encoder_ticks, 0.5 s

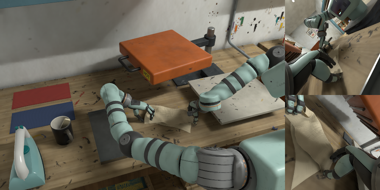R joints 121 21 -106 97 -137 82 -85, 503 68 14, 2 0 -100, 99 -12 2, 37, tips 12 15 104, 17 64 105, 3 64 105. L joints 64 47 -25 50 162 -135 -43, 557 270 21, -11 -32 -94, 30 89 -34, 28, tips 13 -19 104, 18 -59 105, 3 -60 105. Torso joints 184. Camera -271 556 832, 75 -24 -61, -32 -95 -1
3422,2282,837,3155,492,2976,1081,37,12,15,104,17,64,105,3,64,105,2776,2586,1760,2617,3894,517,1556,28,13,-19,104,18,-59,105,3,-60,105,184

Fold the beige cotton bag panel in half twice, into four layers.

3419,2282,836,3154,492,2975,1081,23,14,26,103,17,56,105,3,60,105,2768,2586,1763,2632,3886,528,1557,15,13,-26,104,18,-52,105,3,-52,105,184
